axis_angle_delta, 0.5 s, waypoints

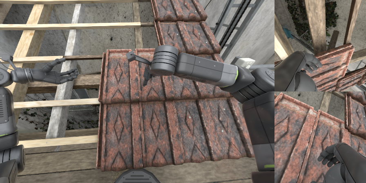R 496 -41 1117, 21 20 -96, 97 -17 18, 50, tips 15 15 124, 21 79 125, 4 79 125, -13 80 122, -27 82 109. L 520 344 1184, 48 -83 27, -47 2 88, 68, tips 15 -5 124, 21 -88 126, 4 -89 126, -13 -89 122, -27 -88 110. Base. Head 0 40. Camera 93 2 1397, 74 0 -67, 0 -100 0

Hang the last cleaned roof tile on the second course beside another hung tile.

right position: 0.1 0.0 0.0; rotation: 0.52 0.64 -0.57 0.2; gripper: 4.9; thumb: 0.0 0.0 0.0; index: 0.0 0.1 0.0; middle: 0.0 0.0 0.0; ring: 0.0 0.0 0.0
left position: 0.1 0.0 0.0; rotation: -0.37 -0.29 -0.88 0.3; gripper: 6.8; thumb: 0.0 0.0 0.0; index: 0.0 0.0 0.0; middle: 0.0 0.0 0.0; ring: 0.0 0.0 0.0; little: 0.0 -0.3 -0.1
base: 0.0 0.0 0.0
head: 0.0 0.1
